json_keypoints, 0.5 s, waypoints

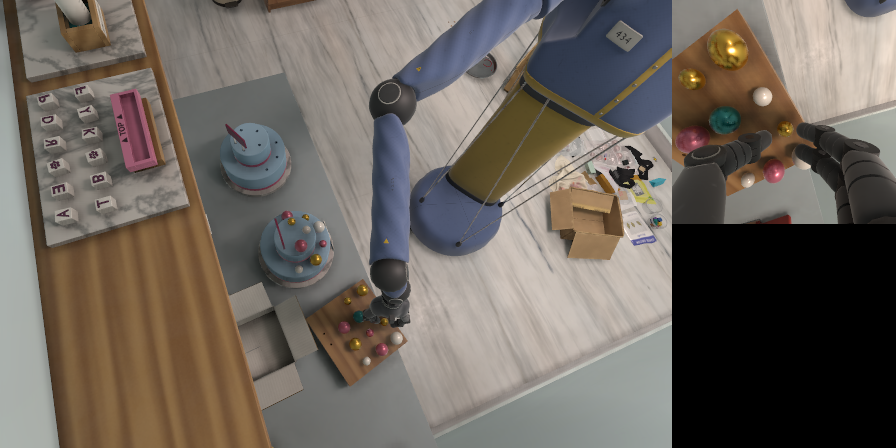R 946 -102 105, 13 20 -97, -59 80 8, 30, tips 0 -27 176, 15 25 178, -15 26 178. Base. Camera 1157 -250 1262, -31 -13 -94, -57 82 7
{"arm": {"points": [930.0, -126.2, 221.7, 960.4, -122.5, 103.0, 930.6, -82.4, 107.2], "thumb": [0.0, -27.1, 176.5], "index": [15.2, 25.3, 177.8], "middle": [-15.2, 25.8, 177.8]}, "base": [0.0, 0.0, 0.000]}

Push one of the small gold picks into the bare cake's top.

{"arm": {"points": [931.5, -122.9, 193.3, 962.3, -119.2, 74.8, 932.7, -79.3, 78.8], "thumb": [0.0, -26.4, 176.5], "index": [15.2, 25.4, 177.7], "middle": [-15.2, 25.0, 177.9]}, "base": [0.0, -0.1, 0.000]}
